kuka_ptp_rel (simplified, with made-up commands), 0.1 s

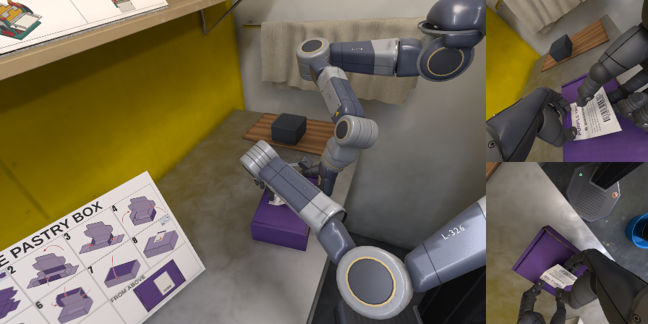R joints 19 85 -108 114 54 -86 -65, 423 -81 117, 86 -21 -47, -46 11 -88, 32, tips 15 24 124, 24 71 126, 6 70 125, -10 41 65, -22 39 59. L joints 7 59 -67 66 76 -67 -41, 494 -98 85, 0 -1 -100, -3 100 -1, 31, tips 15 -23 124, 21 -69 125, 4 -70 125, -12 -70 122, -27 -73 109. Torso joints 637. Base. Camera 459 470 640, 15 -78 -61, -99 -9 -12

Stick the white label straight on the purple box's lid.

R: PTP_REL {A1 -0.27, A2 -0.18, A3 -0.24, A4 0.49, A5 -0.41, A6 -0.16, A7 0.41}
R: GRIP(31.8)
L: PTP_REL {A1 0.04, A2 -0.02, A3 -0.02, A4 0.10, A5 -0.04, A6 0.00, A7 0.06}
L: GRIP(33.2)
L: SET_index({index_x 0.3, index_y -1.1, index_z -0.3})
L: SET_middle({middle_x -1.0, middle_y -0.7, middle_z -0.7})
